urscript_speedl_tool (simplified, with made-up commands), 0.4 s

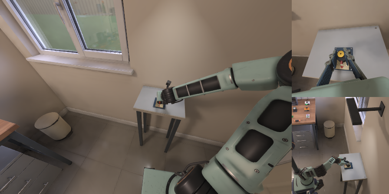R 115 507 545, -1 70 71, 100 -1 2, 25. Base. Camera 585, 0 68 73, 100 0 0

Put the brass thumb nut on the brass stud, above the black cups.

speedl(in_tool([0.001, 0.002, -0.001, 0.00, 0.00, 0.00]), a=5)
rq_move(167)
set_base([0.000, 0.000, 0.000])
